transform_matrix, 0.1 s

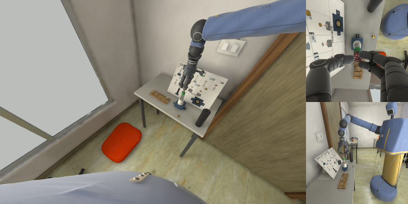R 776 -32 230, 0 0 -100, -92 39 0, 10, tips 0 -18 159, 15 14 160, -15 15 160. Base. Camera 133 20 717, 64 20 -74, 30 -95 0
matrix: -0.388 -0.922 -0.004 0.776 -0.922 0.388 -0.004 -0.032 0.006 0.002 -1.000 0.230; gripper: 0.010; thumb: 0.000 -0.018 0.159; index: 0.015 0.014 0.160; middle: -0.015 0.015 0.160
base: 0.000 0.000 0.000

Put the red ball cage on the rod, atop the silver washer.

matrix: -0.388 -0.922 -0.004 0.775 -0.922 0.388 -0.006 -0.031 0.007 0.002 -1.000 0.224; gripper: 0.000; thumb: 0.000 -0.012 0.156; index: 0.015 0.010 0.158; middle: -0.015 0.009 0.157
